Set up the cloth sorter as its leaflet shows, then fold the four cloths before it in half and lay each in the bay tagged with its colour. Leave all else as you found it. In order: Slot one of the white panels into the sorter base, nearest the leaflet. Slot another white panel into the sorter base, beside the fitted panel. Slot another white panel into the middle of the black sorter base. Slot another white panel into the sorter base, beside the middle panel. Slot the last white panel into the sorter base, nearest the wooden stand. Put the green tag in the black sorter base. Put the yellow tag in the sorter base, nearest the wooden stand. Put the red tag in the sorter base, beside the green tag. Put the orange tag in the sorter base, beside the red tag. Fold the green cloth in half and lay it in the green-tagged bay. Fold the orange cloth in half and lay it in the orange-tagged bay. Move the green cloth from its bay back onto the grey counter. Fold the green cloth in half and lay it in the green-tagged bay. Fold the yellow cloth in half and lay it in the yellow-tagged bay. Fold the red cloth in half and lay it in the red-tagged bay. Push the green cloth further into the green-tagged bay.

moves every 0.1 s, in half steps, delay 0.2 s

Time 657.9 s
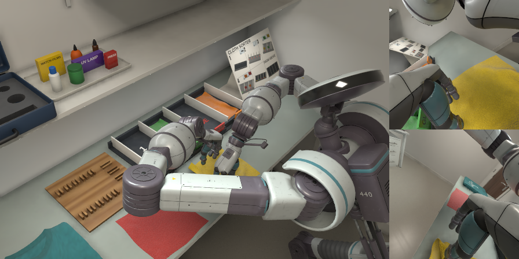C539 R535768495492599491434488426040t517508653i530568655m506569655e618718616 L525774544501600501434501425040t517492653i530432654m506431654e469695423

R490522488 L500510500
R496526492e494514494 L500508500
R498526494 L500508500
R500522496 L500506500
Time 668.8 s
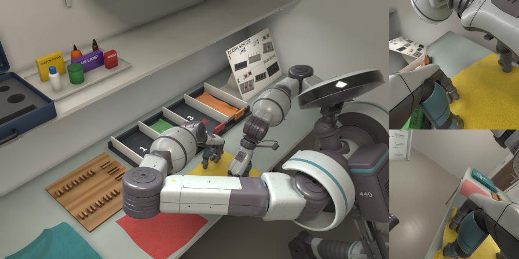C539 R552778504500600499434499425038t522510654i530568654m506568655e632720620 L527778542501600501434501425040t517492653i530432654m506432654e469696422

hold
hold
Li500498501
Li501497501
Li502496501
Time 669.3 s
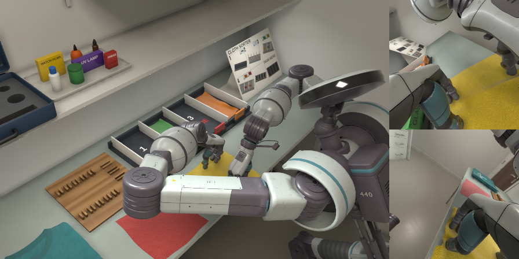C539 R552778504500600500434500425023t522525654i530568655m506568655e632720620 L528778541501600501434501425039t517492653i529433655m506432654e469696422

Li502495500
Li502494500
Li500495500
Li499497501
Li499502500
Li498506499
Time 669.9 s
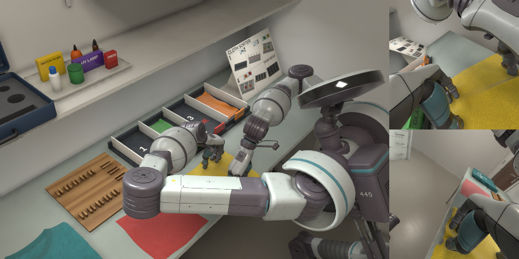C539 R552778504500600500434500425022t522526654i530568655m506568655e631719620 L527778542501600501434501425041t517492653i531429654m506432654e469696422

Li498506499
Li498506499
Li500501500
Li501498501
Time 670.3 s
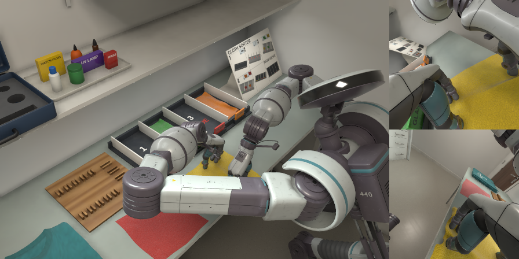C539 R552778504500600500434500425021t522527654i530568655m506568655e631719620 L528778542501600501434501425039t517492653i529434654m506432654e469696422

hold
Li501497501
R498504500 Li501496501
Li502494501
Li502493501
hold
Li500496501
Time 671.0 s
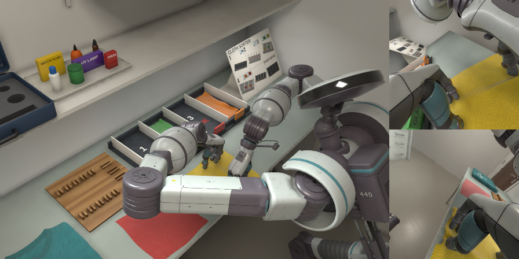C539 R552778504500600500434500425021t522527654i530568655m506568655e631719620 L527778542500600501434501425040t517492653i530432654m506432654e469696422

Li498501500
Lt502481501i498498501
Lt500486502i499499500
Lt501482500i500503500
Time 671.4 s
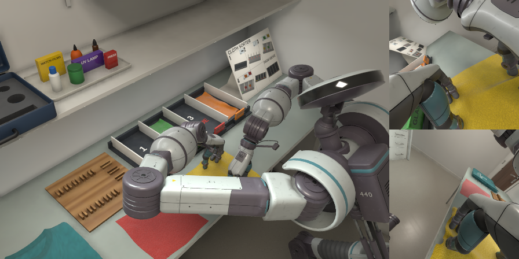C539 R552778504500600500434500425021t522527654i530568655m506568655e631720620 L528778541501600501434501425041t517492653i530430655m506432654e469696422

Lt502479499
L500502502t501478498i500503500
Lt501479497
Lt502480496
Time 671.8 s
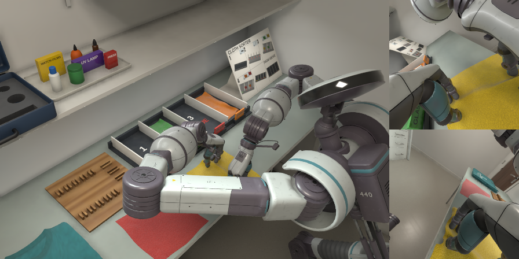C539 R552778504500600500434500425021t522527654i530568655m506568655e631720620 L527778541500600500434500425020t519472654i530432655m506432654e469695422

Lt503484497
Lt503487498
R498504498500500500500 Lt503488498
hold
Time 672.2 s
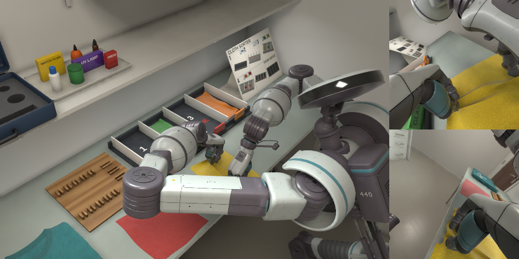C539 R552778504500600499434500425020t522527654i530568655m506568655e632720620 L527778542500600501434501425000t522451651i530432655m506431654e469695422

hold
R500502500
Rt500513500
Rt499511500
hold
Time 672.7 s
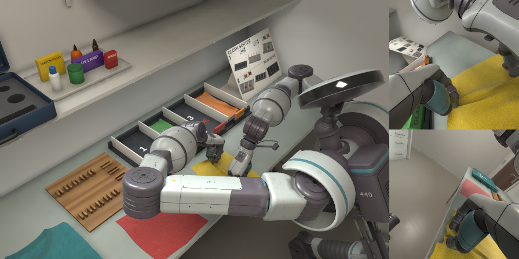C539 R552778504500600500434500425017t522530654i530568654m506568655e631719620 L527778541500600501434501425000t523447651i530430655m506431655e469695422

Rt500507500
Rt501507500
hold
Rt501508499
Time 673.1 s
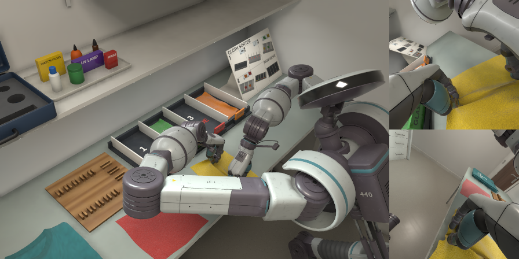C539 R552777504500600500434500425012t521536655i530568655m506568655e631719620 L527778542500600501434501425000t523447651i530430655m506431655e469695422

Rt501508499
Rt501508499
Rt501509499
hold
Rt501507499
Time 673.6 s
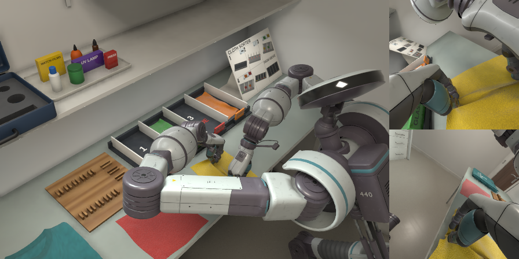C539 R552777504500600500434500425008t521540655i530568655m506568655e631719620 L528778542501600501434501425000t523447651i530430655m506431655e469695422

hold
Rt501506499
Rt501509498i500499500m500499500 Lt498507502i500501499m500499500
Rt501512498i500496500m500495500 Lt498512503i500497499m500495500
Rt501512498i500495500 Lt498518503i500492499m500492500
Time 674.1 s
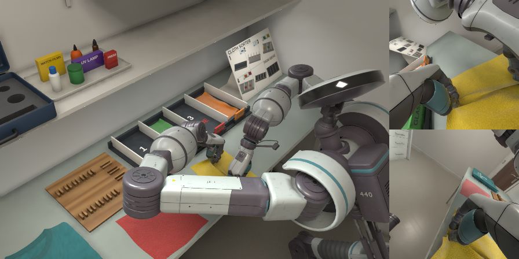C539 R552777504500600500434500425005t521543655i530568655m506568655e631719620 L528778542501600501434501425000t523447651i530430655m506431655e469695422

Ri500494500m500494500 Lt498519501i500489500m500491500
Rt501507498i500493499m500497499 Li500493500
Rt502517494i500490496m501494497 Lt500511499
Rt503528490i499484493m501491495
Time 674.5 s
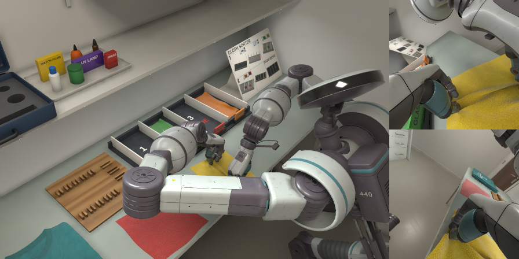C539 R552777504500600500434500425000t520547655i530567656m506566656e631719620 L528778542500600501434501425017t521461654i530423654m506424655e469695422

Rt504535486i499481491m501489494 Li500499500
Rt504534487 Lt501493500i500501500m500502500
Lt501483498i500506499m500504499
Ri496491496 Lt502475495i500512497m500507498
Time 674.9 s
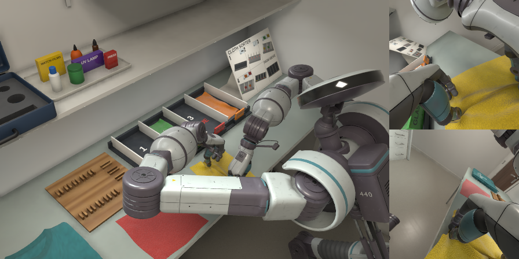C539 R552777504500600499434500425000t520549654i531564655m506565655e631719620 L527778542500600501434501425030t521471653i530420654m506421655e469696422

Lt502476493i500513496m500507497
Lt499507502i500495501m500496501
Ri498487494 Lt499516505i500490503
L498498500t499518505i500489503
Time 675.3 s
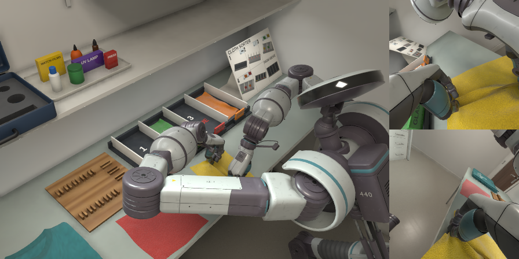C539 R552777504500600499434500425000t519553653i531560653m505565655e631720620 L527778542500600501434501425000t523449649i530430652m506427653e469696422

L498494498t500509502i500496501
L498490498
L498488498t500499500i500501500
L498486498
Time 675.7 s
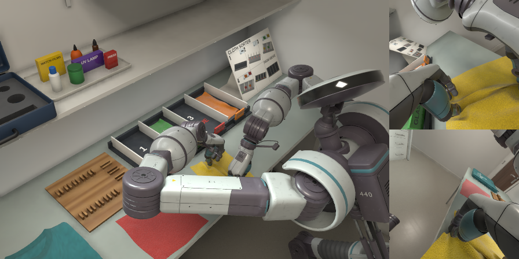C539 R552777504500600499434500425000t518553653i530560653m505566655e631720620 L527777541500600501434501425024t521465654i530420655m506421655e469695421

L498484498
L498484500t500499500
L498484498
L498484498
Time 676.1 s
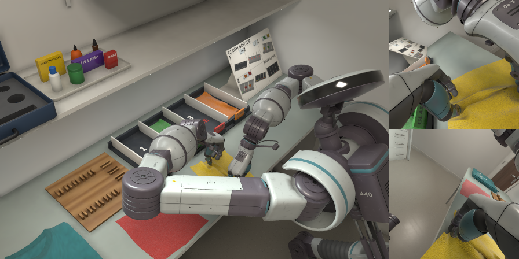C539 R552777504500600499434499425000t518553653i529560653m505566655e631720620 L527774541500600501434501425023t521464654i530421655m506421655e469695420

L498484498e502486498
L498484500
L498486500
L498490498
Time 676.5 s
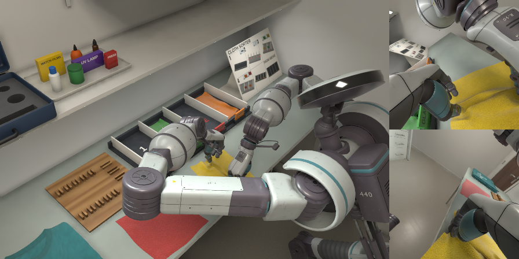C539 R552777504500600499434500425000t518553653i529560653m505566655e631719620 L527771541500600501434501425023t521464654i530421655m506421655e470693419

L498490498
L498492500
L500496500
hold
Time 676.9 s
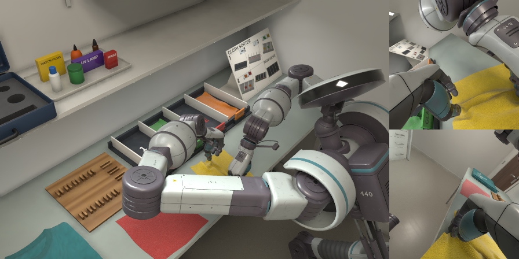C539 R552777504500600499434499425000t518553653i529560653m505566655e631719620 L526768540501600501434501425023t521464654i530421655m506421655e470692418

hold
Lt499504500i500502500m500503500
Lt498516500i500506500m500507501
Lt497519500i500506500
Lt497520500i500506500m500508500
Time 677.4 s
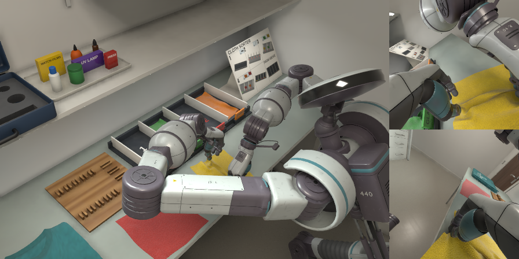C539 R552777504500600499434499425000t518553653i529560653m505566655e631719620 L526768540501600501434501425023t521464654i530421655m506421655e470691418

Lt498516499i500506500
Li500505500m500504499
hold
hold
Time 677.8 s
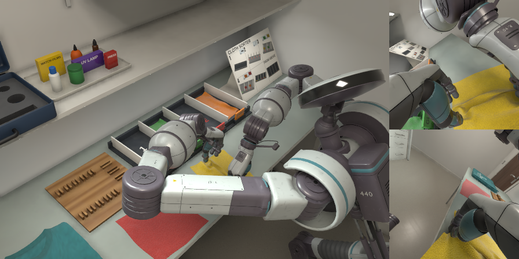C539 R552777504500600499434499425000t518553653i529560653m505566655e631719620 L526768540501600501434501425037t518487654i530428655m506430655e470691418

hold
L496502498502500498500
L494504496506500494500
L490506492508500490500
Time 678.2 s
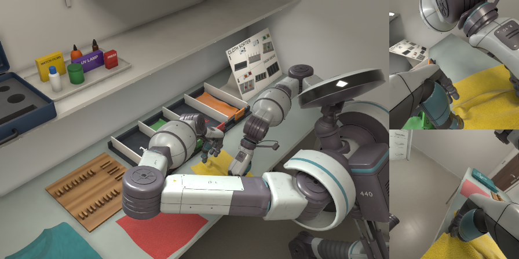C539 R552777504500600499434499425000t518553653i529560653m505566655e631719620 L526768540501600501434501425040t517492653i530432655m506432655e470691418

L488508490512500488500
L486512490514500486500
L484514488516500486500
L486518490514500486500
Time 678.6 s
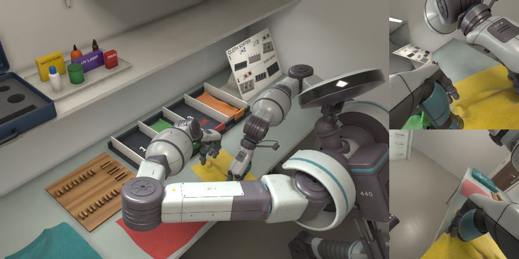C539 R552777504500600499434499425000t518553653i529560653m505566655e631719620 L525769539507599508434511426040t517492653i530432655m506432655e470696412

L488520492512500488500
L492522496
L496520498504500498500e502510494
L498516494e502504494
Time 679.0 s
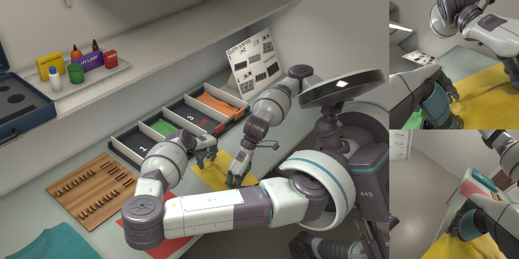C539 R552777504500600500434499425000t518553653i529560653m505566655e631719620 L522773537516597517436524427040t517492653i530432655m506432655e471705404

L494510490e502502488
L490504484e504504486
L488504482t500503501e504502480
L488502482t501502501
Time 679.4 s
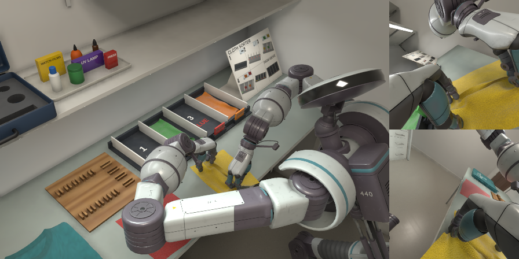C539 R552777504500600499434499425000t518553653i529560653m505566655e631719620 L521775536516597519436525428038t517490653i530432655m506432655e472706402

L488502482t501502501
L488504482t501506500
L488504482t501509499
L488504482t501514499
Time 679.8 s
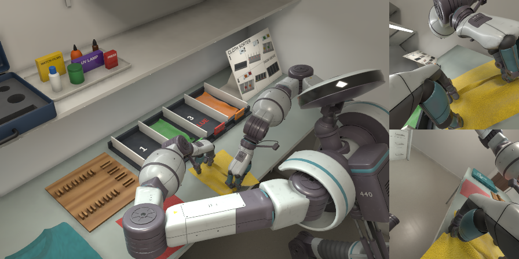C539 R552777504500600499434499425000t518553653i529560653m505566656e631720620 L519775532516597519435524428036t517488654i530432655m506432655e473707397

L490504486t501514499
L492504490t502511499
L494506492t502511499
hold
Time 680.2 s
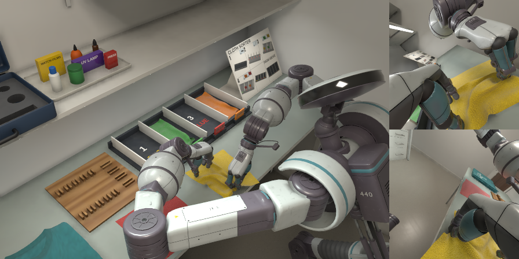C539 R552777504500600499434499425000t518553653i529560653m505566656e631720620 L518775529516597518435524428043t518495654i530432655m506432655e474707394

Lt502508499
Lt502506499
Lt502504499
Lt502500499
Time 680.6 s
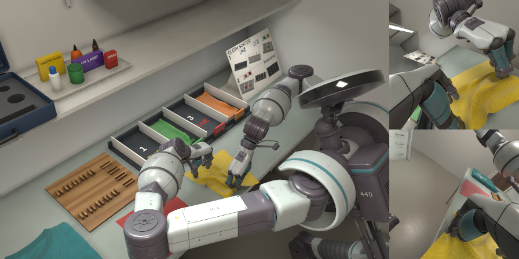C539 R552777504500600499434499425000t518553653i529560653m505566656e631720620 L517775528516597518435524428045t518498653i530432655m506432655e474707393

L498504498t501497499
L498500500t501493499
L500496502498498500500t499492499
L502488502t498495500
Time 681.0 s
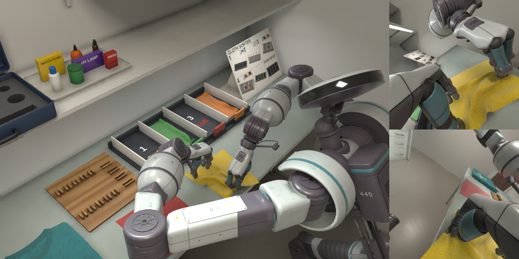C539 R552777504500600499434499425000t518553653i529560653m505566655e631720620 L517775528516597518435524428044t518496652i530432655m506432655e474707392

L502482502496500502500t498500501
L504478506496500504500e496476512
L508480512494500506500t500502501e494476526
L514488518494500508500e492478530
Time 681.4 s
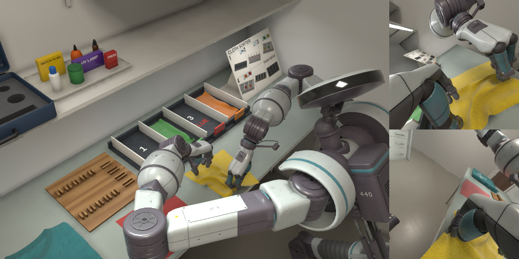C539 R552777504500600500434500425000t518553653i529560653m505566656e631719620 L517772528515598516436522427039t517491652i530432655m506432655e474706393

L518498520494500506500
L520504522494500506500
L520502522494500506500
L520502522494500506500
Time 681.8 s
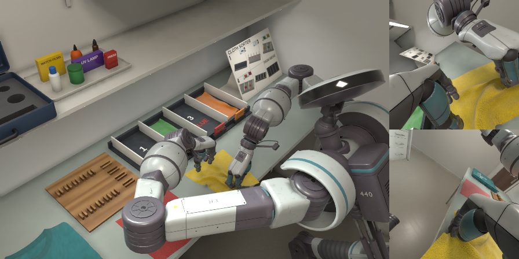C539 R552777504500600500434500425000t518553653i529560653m505566656e631719620 L520770532510599512435516426040t517492653i530432655m506432655e473702399

L520504522494500506500
L520504524494500506500
L518504524494500506500e496478548
L518504522494500506500
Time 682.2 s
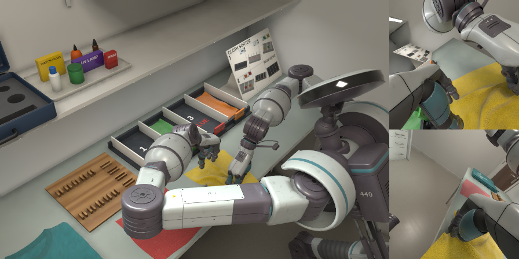C539 R552777504500600500434500425000t518553653i529560653m505566656e631719620 L524771536506600507434509425040t517492653i530432655m506432655e471699408

L518508520494500506500
L514518512
L506522506
L502524502500500500500
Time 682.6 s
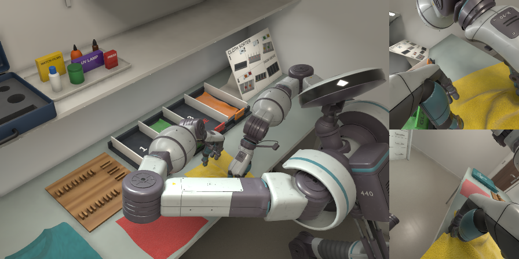C539 R552777504500600500434500425000t518553653i529560653m505566656e631719620 L528773541502600502434503425040t517492653i530432655m506432655e470695418

L500522502
L500516502
L498510500
hold
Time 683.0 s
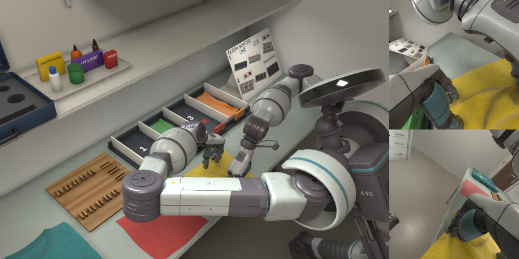C539 R552777504500600500434500425000t518553653i529560653m505566656e632719620 L528777541502600502434503425040t517492653i530432655m506432655e469697420

Lt500501500
L500504500t500503500
hold
Lt503486501
Lt503481501
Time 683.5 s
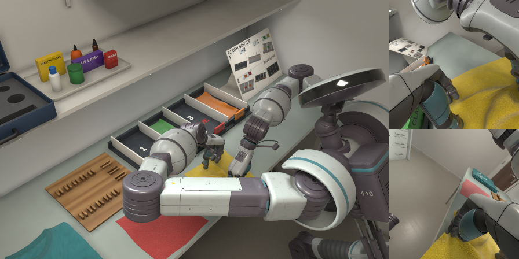C539 R552777504500600500434499425000t518553653i529560653m505566656e632719620 L528778541502600502434502425040t517492653i530432655m506432655e469698420

hold
hold
hold
hold
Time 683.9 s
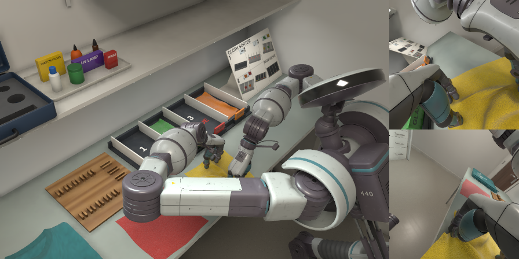C539 R552777504500600500434500425000t518553653i529560653m505566656e631719620 L528778541501600501434502425031t518483654i530432655m506432655e469697420

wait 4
L502504502
L502502502500500498500
hold
Lt501495500
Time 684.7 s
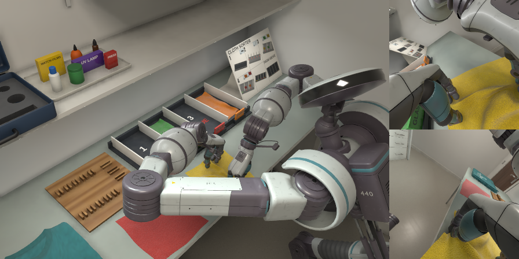C539 R552777504500600500434500425000t518553653i529560653m505566656e632719620 L528778541501600501434501425027t519480655i530432655m506432655e469697421

Lt501494500
Lt501494499
Lt503485499
Lt500489501
